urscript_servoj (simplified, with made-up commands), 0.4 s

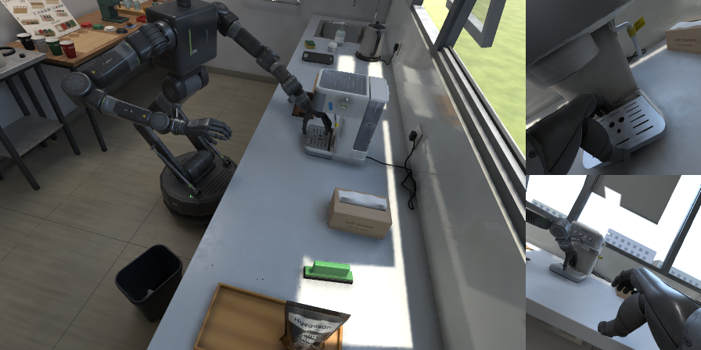R joints -38 67 17 118 12 9 59, 422 -332 918, 59 43 -68, 68 18 71, 70, tips 15 4 125, 21 90 125, 4 89 125, -12 89 121, -27 90 109. L joints 66 2 -63 55 14 -62 72, 693 -7 862, 24 -14 -96, -95 -24 -20, 79, tips 15 0 124, 21 -94 125, 4 -94 125, -13 -95 121, -27 -96 107. Torso joints 280. Base. Camera 962 -1074 1583, -31 66 -68, 87 48 7
right: servoj([-0.6562, 1.1673, 0.2994, 2.0568, 0.2169, 0.1649, 1.0284])
right: rq_move(69)
right: set_thumb([0.015, 0.004, 0.125])
right: set_index([0.021, 0.090, 0.125])
right: set_middle([0.004, 0.089, 0.125])
right: set_ring([-0.012, 0.089, 0.121])
right: set_little([-0.027, 0.090, 0.109])
left: servoj([1.1546, 0.0358, -1.1071, 0.9676, 0.2433, -1.0885, 1.2543])
left: rq_move(45)
left: set_thumb([0.015, 0.000, 0.124])
left: set_index([0.021, -0.094, 0.125])
left: set_middle([0.004, -0.094, 0.125])
left: set_ring([-0.013, -0.095, 0.121])
left: set_little([-0.027, -0.096, 0.107])
set_torso([0.280])
set_base([0.000, 0.000, 0.0000])

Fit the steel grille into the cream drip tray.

right: rq_move(68)
right: set_thumb([0.015, 0.004, 0.124])
right: set_ring([-0.012, 0.090, 0.121])
right: set_little([-0.028, 0.092, 0.109])
left: servoj([1.1730, 0.0142, -1.0988, 0.8955, 0.2534, -1.0474, 1.2306])
left: rq_move(43)
left: set_middle([0.004, -0.093, 0.125])
left: set_little([-0.028, -0.096, 0.107])
